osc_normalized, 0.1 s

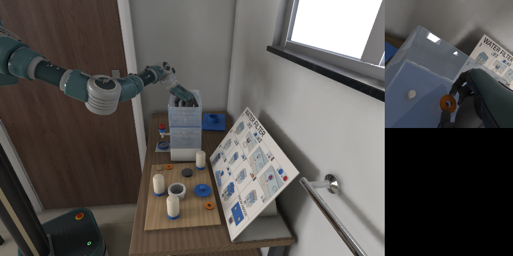R 669 -294 200, 0 0 -100, 65 -76 0, 16, tips 17 24 107, 17 67 108, 6 44 64, -10 42 57, -22 41 53. Base. Camera 138 -1043 628, 53 70 -49, 80 -60 0

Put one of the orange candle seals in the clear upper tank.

[0.004, -0.002, -0.002, 0.018, -0.034, 0.000, 0.73, 0.000, 0.000, 0.000, 0.000, 0.000, 0.000, 0.000, 0.000, 0.000, 0.000, 0.000, 0.000, 0.000, 0.000, 0.000, 0.000, 0.000, 0.000]
